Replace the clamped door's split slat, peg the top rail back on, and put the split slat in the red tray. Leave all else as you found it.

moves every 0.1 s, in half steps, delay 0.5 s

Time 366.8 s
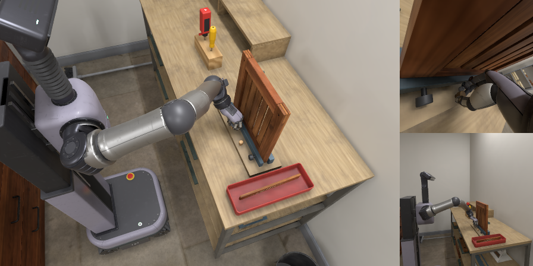C557 R533704396501600500581499442009t513528605i520548606m505549606r492534552e485626348

R439404519522500437500e454428485
R437406521525500431500e452436495
R441410524525498431500t501510497r499501499
R446412529525498429500t501511497m499495498
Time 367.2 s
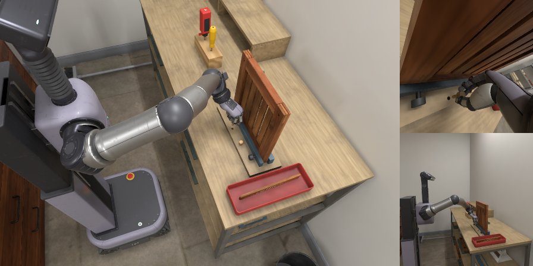C557 R532694397504600501581497442009t513527605i520548606m505549606r492534550e483621346

R455416532525500429500t501512496i499494498m499494497
R463418534525500429500t501511497i499495498m500495498
R473422536525500429500t501509498
R482426539525500429500
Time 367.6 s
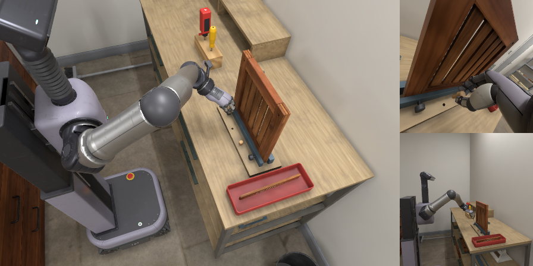C557 R525678400535593511577478441009t513527605i520548606m506549606r492535548e476609343

R490430543525500429500t501510497
R497432546523500429500t501509497i499496499e460504586
R506434546523500429500e459512588
R512434545523500429500e466520583
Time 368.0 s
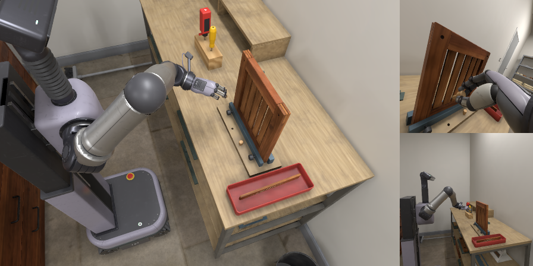C557 R518664404567571522565459437008t513528604i520548605m505549605r491536547e469602348

R520448532518498444500
R532466516513498464500
R536484501508498481500
R538492493
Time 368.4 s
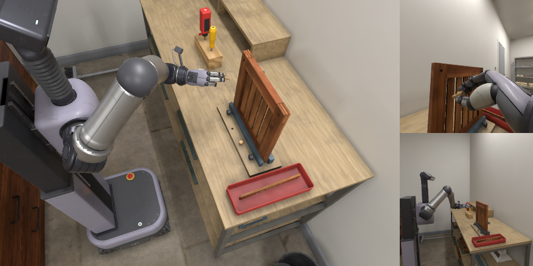C557 R518652411588537530547446430008t513528605i521548605m506549606r491536547e464601359

R528498491501500496500
hold
hold
hold
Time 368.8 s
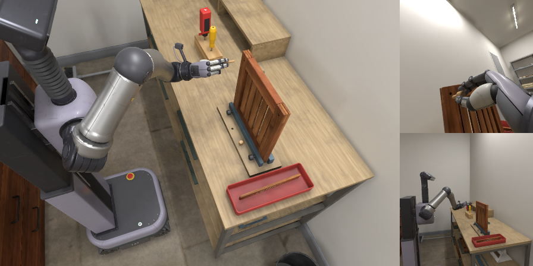C557 R521642417595504532528441424008t513527604i521548606m506549606r491536547e460604369

hold
R502498500
R506498501
R510498500
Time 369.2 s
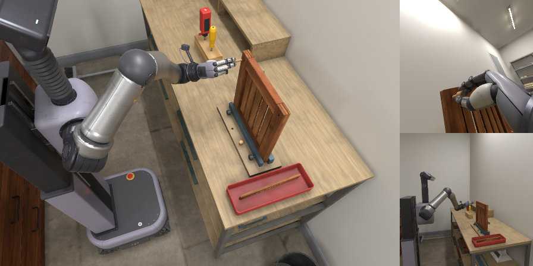C557 R526641416595500532526441424008t513528604i521548606m506549606r491536547e461606369

R513498498
R510498500
R508500501
hold
R502500502
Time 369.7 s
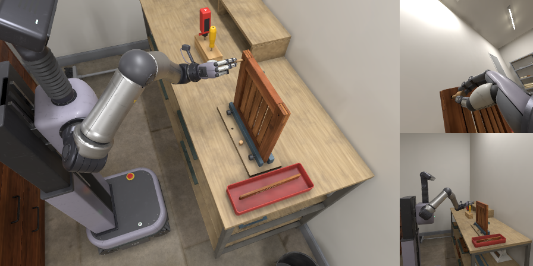C557 R527641415595500532526441424008t513528604i521548606m506549606r491536547e462606369

R502498502
hold
hold
hold
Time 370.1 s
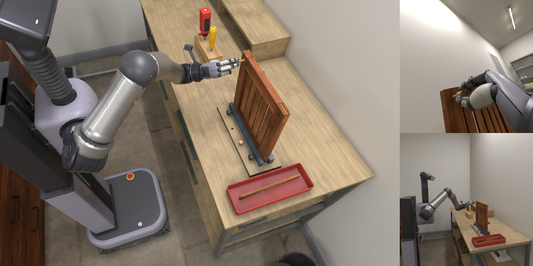C557 R529641415595500532526441424008t513528604i521548606m506549606r491536547e462606369

hold
R507500503
R515498507
R523500508
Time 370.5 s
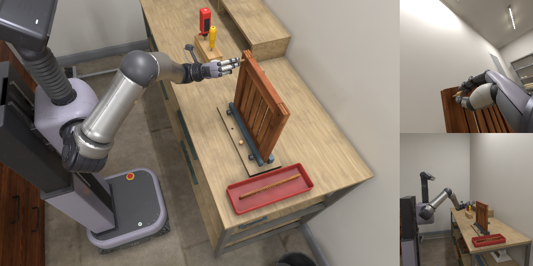C557 R529641416595500532526441424008t513528604i521548606m506549606r491536547e462607369

R524498511
R519498508
hold
hold
hold
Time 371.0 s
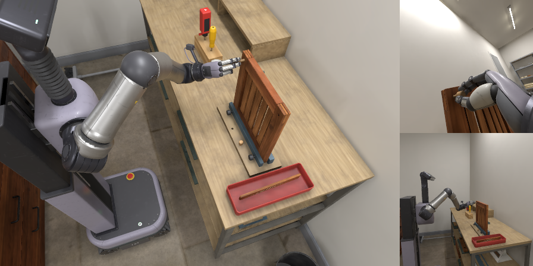C557 R530641416595500532526441424008t513528604i521548606m506549606r491536547e463607369

hold
Rt500504499i499498499m500498499
Rt500501500i500501500m500500501
Rt500499500i500502500m500502500
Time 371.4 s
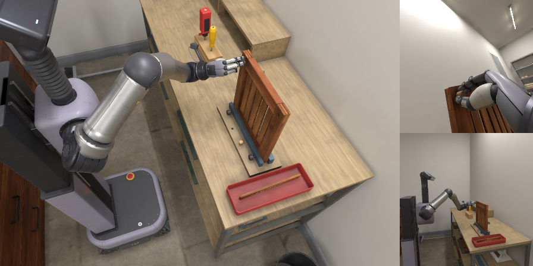C557 R533641417595500532526441424008t513527604i521548606m506549606r491536547e464609370

Rt500497500i500503500m500503500
Rt500496500i500504500m500504500
Rt500492500i500509500m500509500r500499502
Ri500509500m500510500r500499504
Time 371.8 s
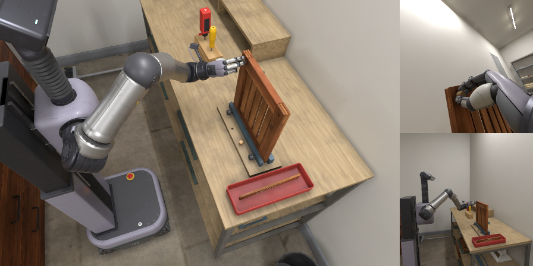C557 R533641417595500532526441424009t513527605i520548606m506549606r491536547e464609370

Rt500497500i500506500m500509500r500499504
Ri499502500m499506500r501499505
Rt500501500r501499504
R485500495m499501499
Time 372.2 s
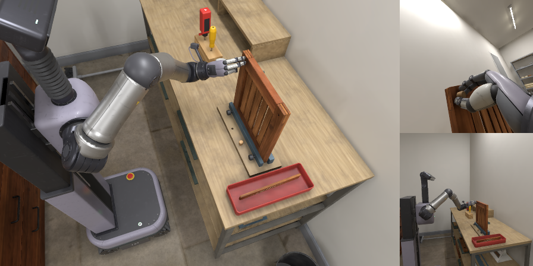C557 R534641417595500532526441424016t513524605i521552605m506552606r491536547e464609370

R458500486m500498500r500500502
R439508468498502510500m501496500
R432522451491502527500
R443540434485500546500m500498500
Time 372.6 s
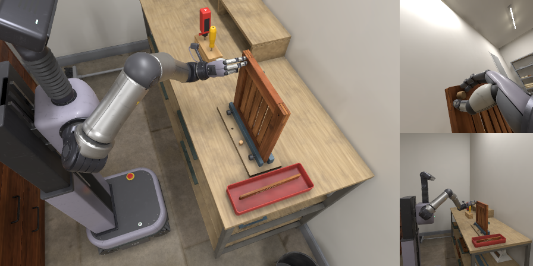C557 R534641417595500532526441424029t513519605i520559605m505562605r491534553e464609370

R459552427479500559500
R475562424477500569500
R487568426474500573500
R499572431474500574500
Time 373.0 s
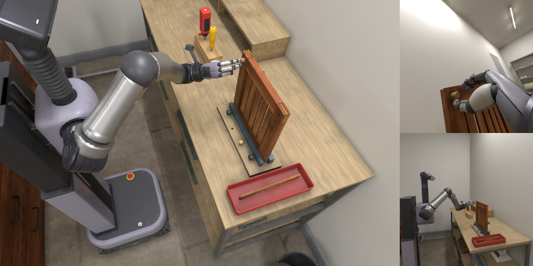C557 R528642415595503532528441424028t513519605i520559605m505560605r492534555e463606369

R508576434474500574500
R520580437474500574500
R533584441476500575500
R547588446476500575500
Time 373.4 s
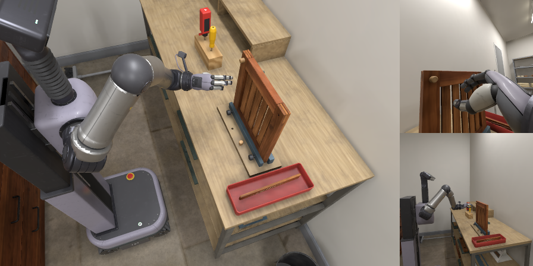C557 R521651403589536530545445430027t513519605i520559605m505559605r492534555e462599357

R558592450476498575500
R566598451474498574500
R574600455474498573500
R569600458477498567500
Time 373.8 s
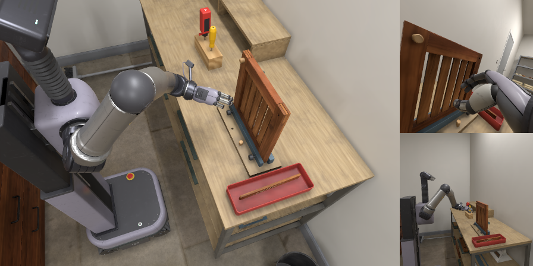C557 R522665392567571521565458436027t513519605i520559605m505559605r492534555e464597343

R559598468482498556500
R541588477487500538500
R523574486492500523500
R509558494
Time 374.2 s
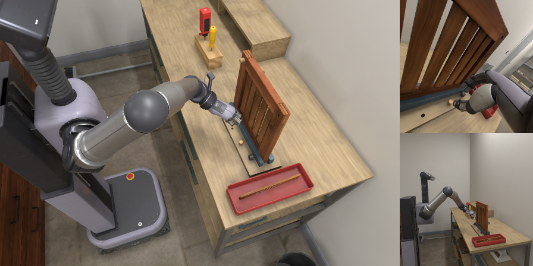C557 R531681383532594510578480441027t513519605i520559605m505559605r492534555e472603335

R502548498
R500536500
hold
R498510502
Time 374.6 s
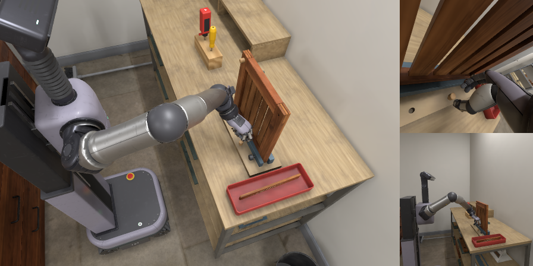C557 R539696378503600501581498442027t513519605i520559605m505559605r492534555e481615336

Ri501501500
R500502502
hold
Ri501502500
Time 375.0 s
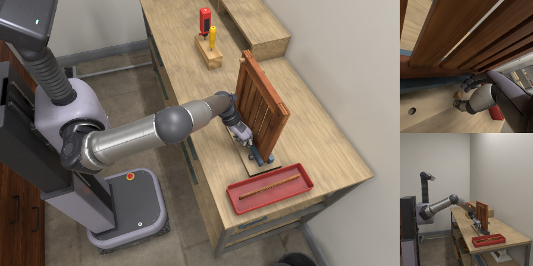C557 R540704377500600500581500442027t513519605i519558605m505559605r492534555e484620338

Rt500506500i501496500m500495500
hold
Rt500506500i500496500m500495500
Rt499505500i500496500m500495500
Rt499505500i500496500m500495500
Rt500505500i500496500m500495500
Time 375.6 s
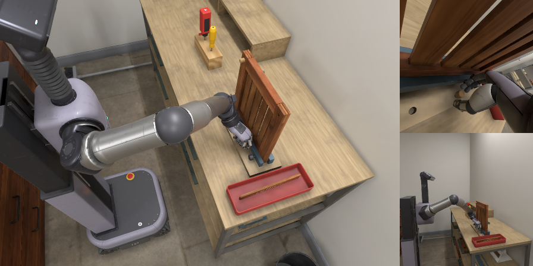C557 R539705377500600500581500442026t513519605i520557605m505559605r492534555e484621338

Rt500501500i500495500m500499500
Rt500504499i500499500m500499499
Rt501509497i499498499m500497498r500500499
Rt501513496i499497499m500495498r500500497
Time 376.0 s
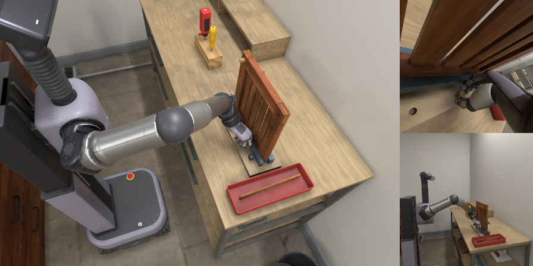C557 R540705377500600500581500442014t513526605i520553605m505553605r492534555e484621338

R498492502t501510497
R498480502i499496498
R498464502t500508498r500500498
R496450501r500500498
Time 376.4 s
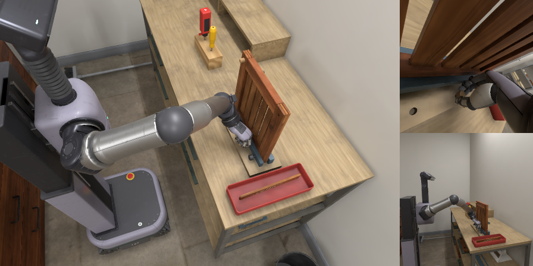C557 R540705377500600500581500442011t512527605i521549606m505551606r492534555e484621338

R493432497503500494500
R484416489505500483500t501509497r500500498
R475402479510500467500
R465400469515500450500
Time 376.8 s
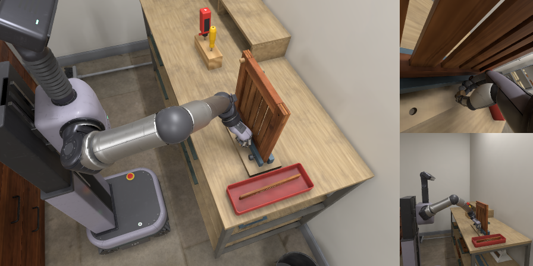C557 R540704377500600500581500442009t513529605i520550606m505551606r492534553e484620338

R460402464522500439500r500501498
R456406461525498433500
R460410464525498431500t501509497
R466414465525500429500t501511497i499495499m500494498r500501499e450470442
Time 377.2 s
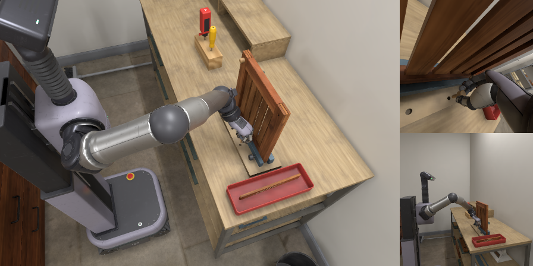C557 R539695377503600501581498442009t512529605i520550605m505551605r492534550e481615335

R473416469525500429500t501512496m500493497e462482452
R483418472525500429500e475492461
R492420476526500427500
R502424480526500427500
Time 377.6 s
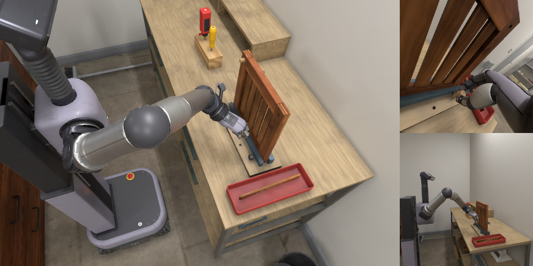C557 R535679372532594510578480441009t513529605i520550605m505551605r492535548e471604325

R510428481526498427500
R517430485525498429500
R523432484523500429500
R532434484523500429500
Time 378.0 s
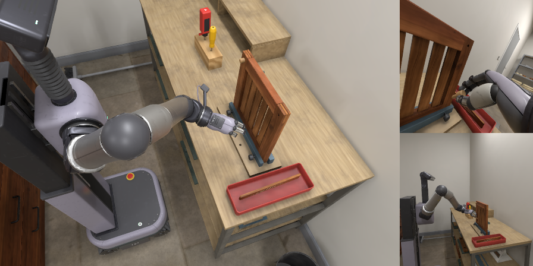C557 R531665366565573522566460437009t513529604i520550605m505551605r492536547e464600316

R537446485519500441500
R541462485514500458500
R543480488508500477500
R539490489504500489500
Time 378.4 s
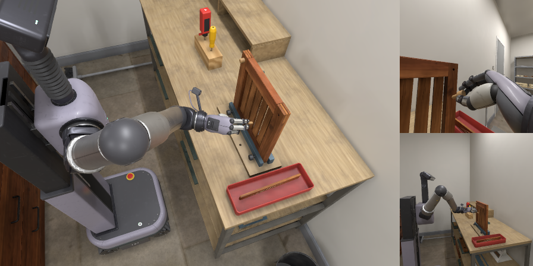C557 R533652363587539530548446431009t513529604i520550605m506551605r492536547e464601314

R532496492
hold
R509498498
hold
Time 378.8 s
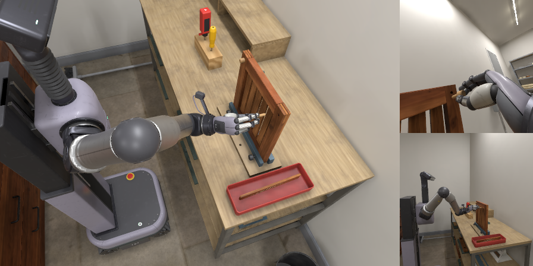C557 R539642360595505532529441425009t513529604i520550605m506551605r492536547e469604317

hold
hold
hold
hold
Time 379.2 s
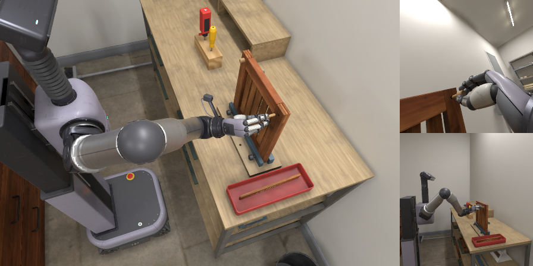C557 R545641359595500532526441423009t513529604i520550605m506551605r492536547e471606317

R497498504
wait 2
R501498504
R505500505
R509500504
R512500502
R510498502
R507498503t500511497
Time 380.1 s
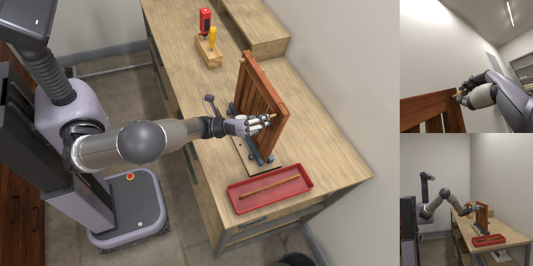C557 R545641359595500532526441423009t513529604i520550605m506551605r492536547e471606317

R505498505
R503498507
hold
hold
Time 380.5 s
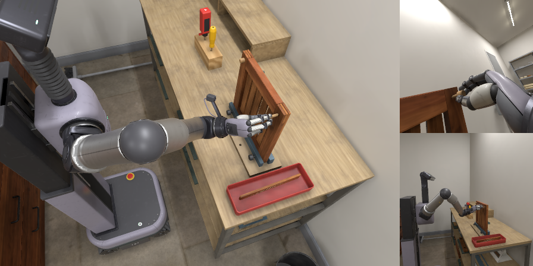C557 R547641359595500532526441423009t513529604i520550605m506551605r492536547e471606318

hold
R507498505
R515498509
R522498510
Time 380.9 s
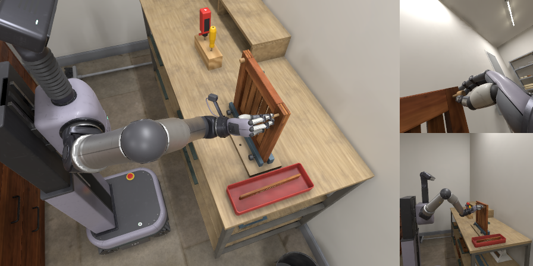C557 R548641359595500532526441423009t512529605i520550605m506551605r492536547e472606318

R524500513
R519498510
hold
hold
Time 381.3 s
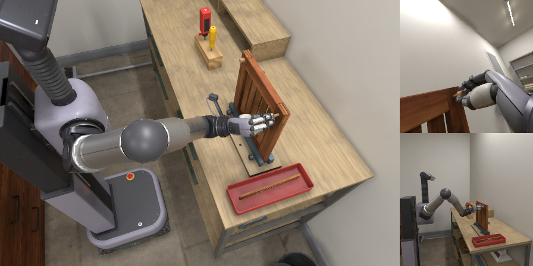C557 R549641359595500532526441423009t512529605i520550605m506551605r492536547e472606319

hold
hold
Rt501506498i500498499m500497499
Rt500501500i500501500m500500501
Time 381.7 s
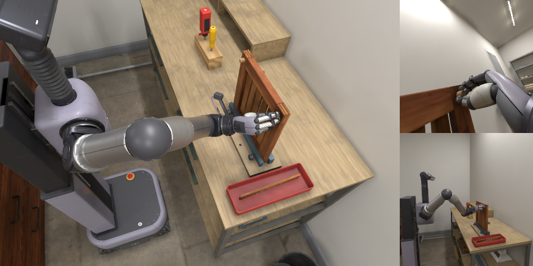C557 R552641361595500532526441423009t512529605i520550605m506551605r492536547e473607320

Rt500499500i500502500m500502500
Rt500497500i500503500m500503500
Rt500496500i500504500m500504499
Rt500491499i500508500m500508499r500499502
Rt500486499i500510500m500510500r500499504
Rm500507500r500498505
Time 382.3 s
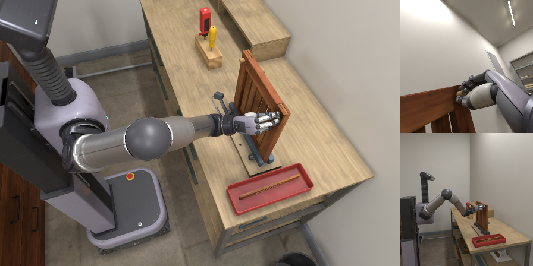C557 R552641361595500532526441423010t512528605i520550605m506551606r492536547e473608320

Rt501495500r500499505
Rt501500500r500499504
R484498497t500502500
R461498489
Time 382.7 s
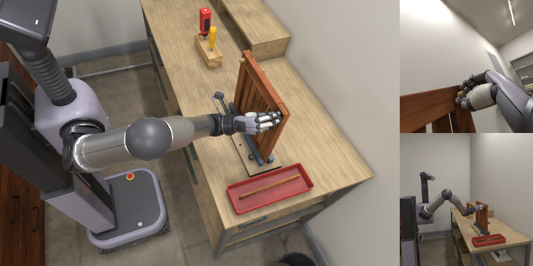C557 R553641361595500532526441423019t512524605i520555605m506556605r492536548e474608321

R439502491497498506500r500500501
R420506501493496517500
R418512523486492532500
R424516547479490547500
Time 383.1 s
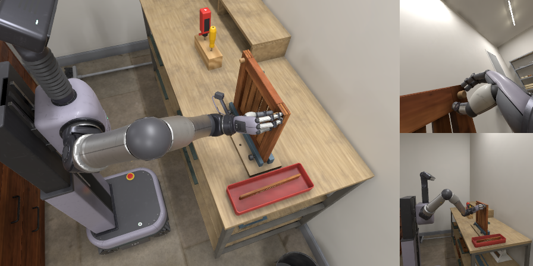C557 R553641361595500532526441423036t513514604i520562605m506563605r492534554e474608321

R433520565476488554500
R439522574473486560500
R443524575473484560500
R448522572475484556500
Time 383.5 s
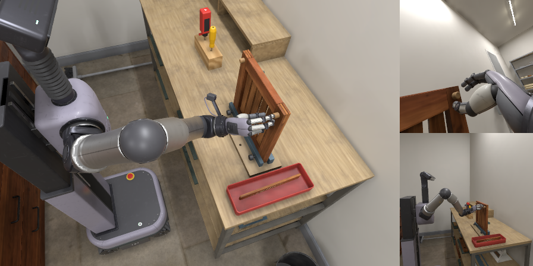C557 R545642360594503533529441424034t512516604i520562605m506563605r492534555e470605318

R454520561479486547500
R467514547486490534500
R480508529490494522500
hold
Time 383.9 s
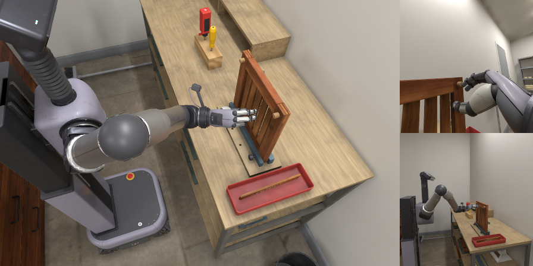C557 R534646368588532536548443433034t512516604i520562605m506563605r492534555e463599316

R495500507
R497498504
hold
hold
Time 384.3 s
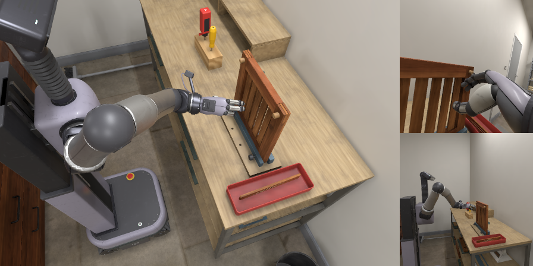C557 R527650378572559536567452444034t512516604i520563605m506563605r492534555e457594318

hold
hold
R500498500
hold
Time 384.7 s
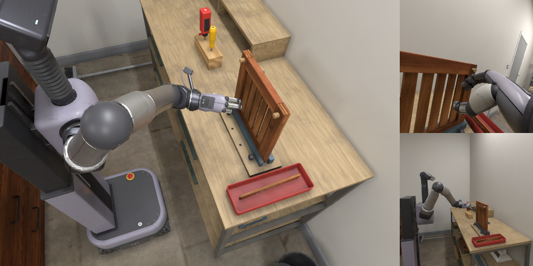C557 R525651380569563536570454446034t512516604i520563605m506563605r492534555e457594319

hold
hold
R500500502
hold
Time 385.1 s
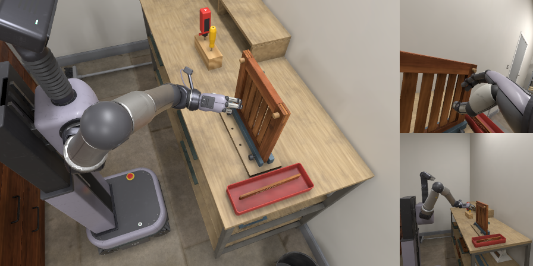C557 R525651380569563536570454446034t512516604i520563605m506563605r492534555e457594319

hold
hold
hold
hold
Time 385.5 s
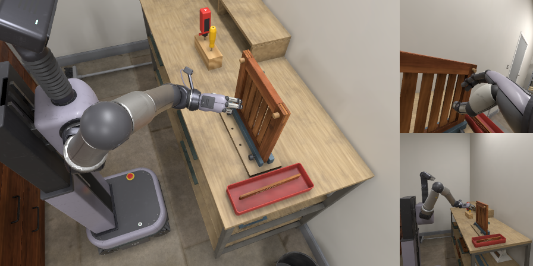C557 R526651380569563536570454446034t512516604i520563605m506563605r492534555e457594319

done
